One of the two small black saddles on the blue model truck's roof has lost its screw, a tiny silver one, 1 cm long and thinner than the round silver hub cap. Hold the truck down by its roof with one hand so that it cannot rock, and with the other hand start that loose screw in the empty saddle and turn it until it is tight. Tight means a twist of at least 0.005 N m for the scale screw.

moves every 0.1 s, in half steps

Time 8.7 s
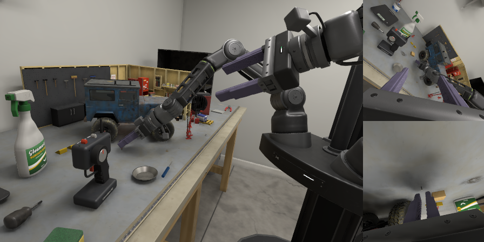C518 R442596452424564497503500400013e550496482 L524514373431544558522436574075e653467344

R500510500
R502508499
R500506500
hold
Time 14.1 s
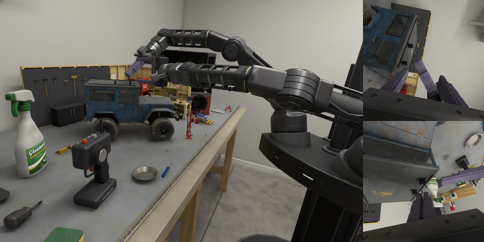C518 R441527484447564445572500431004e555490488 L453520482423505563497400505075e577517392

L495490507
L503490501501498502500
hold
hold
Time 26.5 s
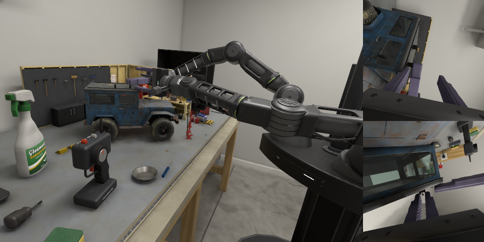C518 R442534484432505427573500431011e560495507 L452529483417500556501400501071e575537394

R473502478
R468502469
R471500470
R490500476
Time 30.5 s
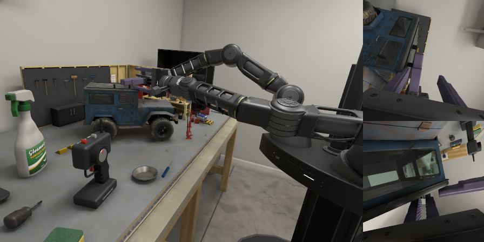C518 R436534479432505427573500432011e557498504 L451529483417499556502400501071e575537394

R508500480
R523498501
R533496519
R537496528
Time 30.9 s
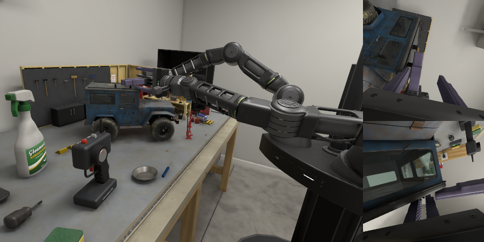C518 R438535478431505427573500431012e559495505 L452529483417500556501400501071e575537393

R533496528
R521498518
hold
hold
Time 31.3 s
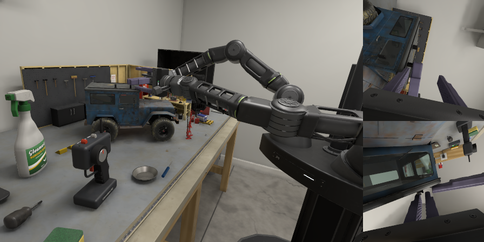C518 R443534483431505428573500431011e561493506 L452529483417500556500400501071e575537393

hold
R494500505
R485502510
R478502496
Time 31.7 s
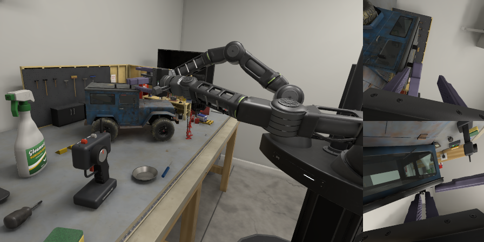C518 R442534484432505427573500432011e560495507 L452529483417500556501400501071e575537393

R472502476
R468502469
R469502467
R489502474
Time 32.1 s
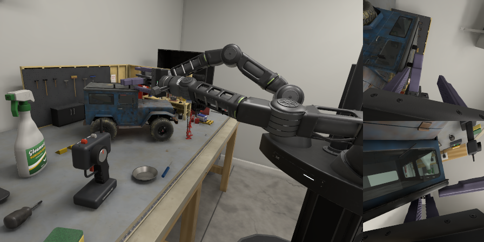C518 R436534479432505427573500432012e557498504 L451529483417499555502400501071e575537394

R509502479
R525500500
R530496518
R535496529
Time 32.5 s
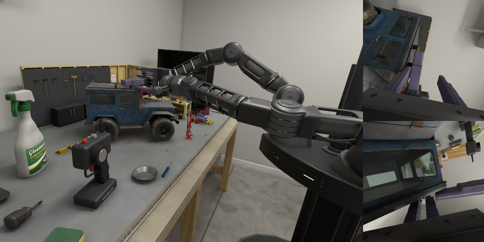C518 R439535478432505427573500431012e559496505 L453529484417500556500400501071e575537393

R535496529
R523500522
hold
hold
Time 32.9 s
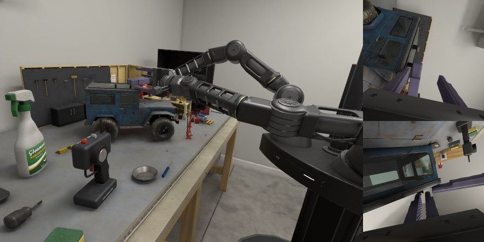C518 R443534483431505427573500431011e561493506 L452529484417500556500400501071e575537393

hold
R498500501
R494500505502498499500
R496498505510498493500
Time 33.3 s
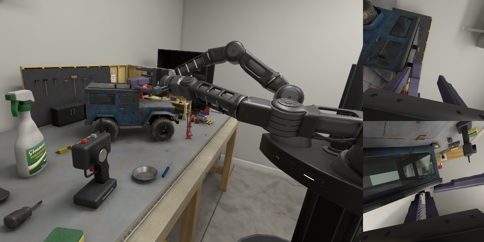C518 R443534483432506427573500432011e561494507 L452529483417500556501400501071e575537394

R500496500515496485500 L499532498498498492500
R503496501518496484500
R501498502520496483500
R502498499520496483500
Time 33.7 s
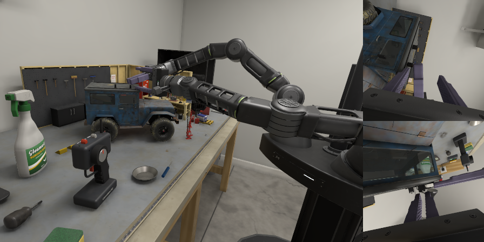C518 R443534484436523427575500434011e561492504 L452529483417500556501400501071e575537394

R503500501520496483500
R503500501520496483500
R503502501518496484500
R502504499511498490500
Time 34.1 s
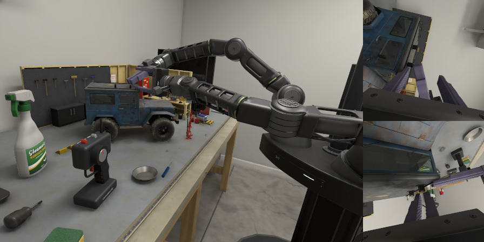C518 R443534484442542430577500437011e560491501 L452529483417500556501400501071e575537394

R502506499
R501504497
hold
R499502498500500500497
hold
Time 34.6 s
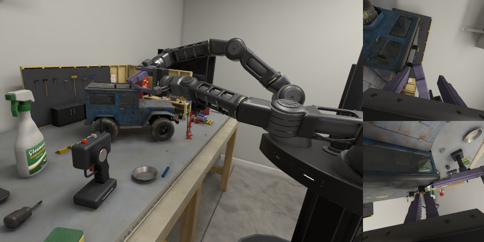C518 R443535484443544430577500437011e560491500 L452529483417500556501400501071e575537394

hold
R502502499500500500497
hold
hold
hold
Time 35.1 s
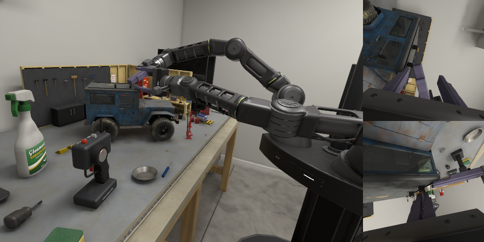C518 R443535484443543430577500436004e560491500 L452529483417500556501400501071e575537394

R500502500502510499500
R500502500502520499505
R500502500500524500500
R500502500500524500500e530460484
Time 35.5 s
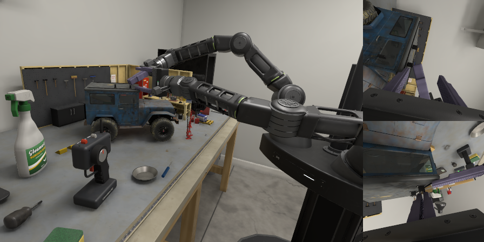C518 R443535484434543438568500427004e565484499 L452529483417500556501400501071e575537394

R500502500502524499500
R500502500501524497500
R500502500499524498500
R500502500500522500500
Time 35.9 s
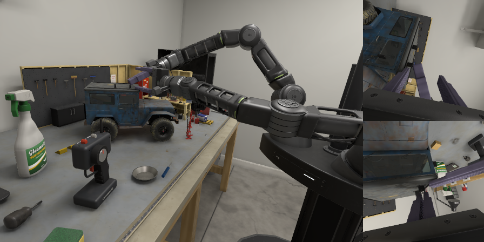C518 R443535485424544453553500415004e572477496 L452529483417499555501400501071e575537394

R502504499500512500500
hold
hold
R500500500500500500500 L500532500
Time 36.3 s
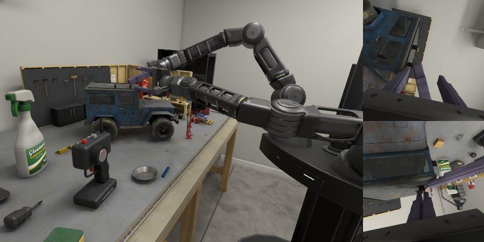C518 R443535485421543457548500412004e574475496 L452529483417500555501400501071e575537394

hold
hold
hold
R499500498500500500512
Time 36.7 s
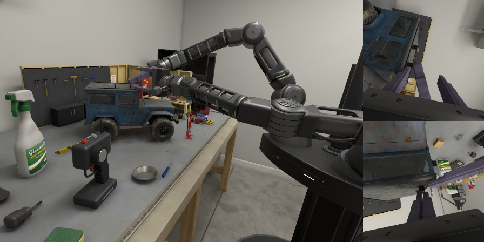C518 R443535485421543457548500412004e574475496 L452529483417500555501400501071e575537394

hold
hold
hold
hold
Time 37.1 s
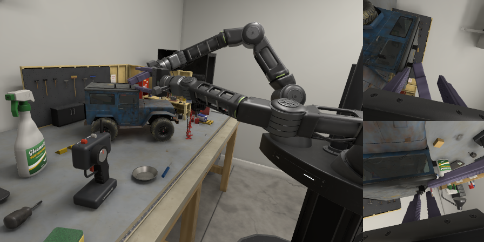C518 R443535485421543457548500412016e574475496 L452529483417500555501400501071e575537394

R502496499
R502494499501500497504
R506488503
R513480507500500500505
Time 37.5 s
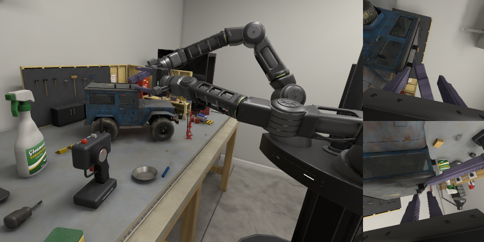C518 R444533485421544457548500412024e575475496 L452529483417500555501400501071e575537394

R525472514 L500530500
R537468519500500500507 L502524499
R550464526 L502516499
R560462532 L502504499
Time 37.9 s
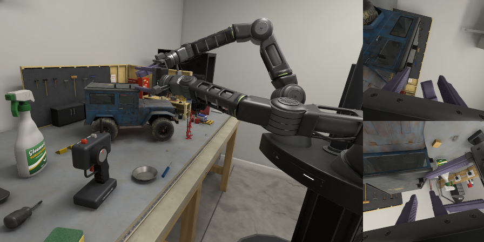C518 R451526489421544457548500412032e583471497 L452529483417501555500400501072e575536394

R566462535 L503492501
R567464533 L504484500
R554470526 L507480496
R538478516500498500503 L510474493
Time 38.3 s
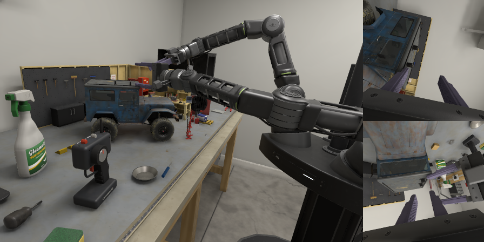C518 R465519497421544457547500412032e596466499 L452525483417503555498400502075e575531394

R522488507 L515470476
L523470463
L534474444
R504498498 L541478431
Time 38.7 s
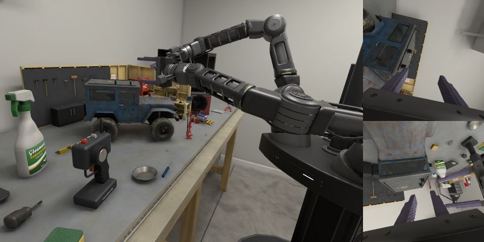C518 R467518498421544457548500412035e598466500 L457518473416503555497400502075e574529380

L541480428
L541482436
L531486452
L519490467
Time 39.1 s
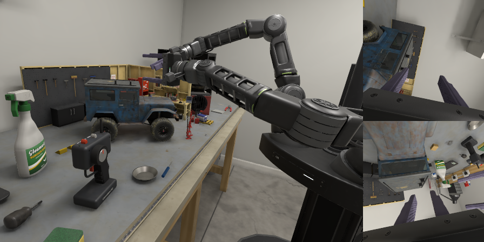C518 R467518498421544457548500412035e598466500 L464515461416503555497400502075e576530362

L512496485
L506498495
hold
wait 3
R504496500 L502498499
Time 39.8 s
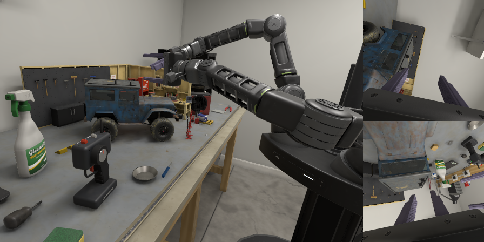C518 R467518498421544457548500412035e598466500 L465515459417504555497400502075e576529359

R506496499
L502498499
hold
hold
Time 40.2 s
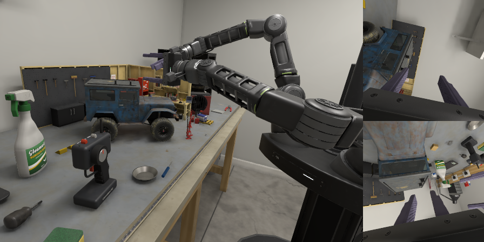C518 R467518498421544457548500412035e598466500 L464515459417504555497400502075e576529360

hold
hold
hold
hold
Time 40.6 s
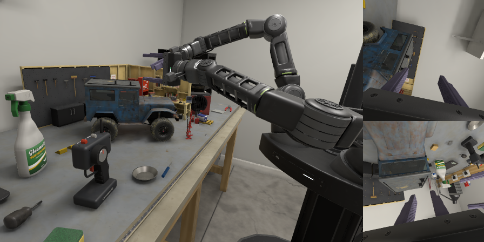C518 R467518498421544457548500412035e598466500 L464515459417504555497400502075e576529360

hold
hold
hold
hold
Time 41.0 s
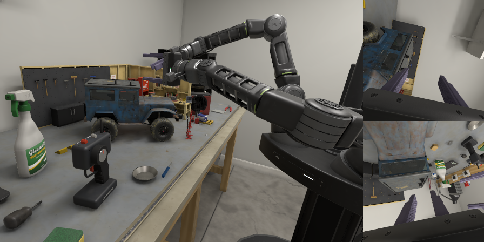C518 R467518498421544457548500412035e598466500 L464515459417504555497400502075e576529360

done
